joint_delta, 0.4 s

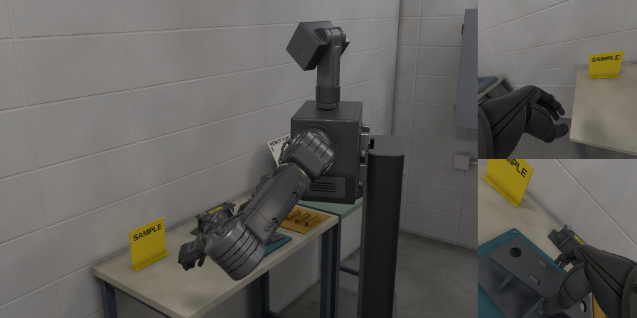R joints -22 28 0 117 2 -64 43, 380 -336 95, 0 0 -100, 90 -43 0, 66, tips 12 0 105, 20 78 105, 6 78 106, -8 34 52, -18 33 47. L joints 39 65 -81 132 8 -53 108, 401 153 190, 7 -44 -89, -98 -19 1, 14, tips 13 -26 104, 20 -52 105, 5 -52 105, -9 -33 56, -18 -33 50. Torso joints 937. Base. Camera -82 1283 870, 28 -92 -29, -96 -28 -3

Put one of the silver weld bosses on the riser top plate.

R511529532572549416487499t500501500i500500500m500500500r500500503l500500503 L500500500500500500500501t500500500i500499500m500500500r500500500l500500500 B500500500
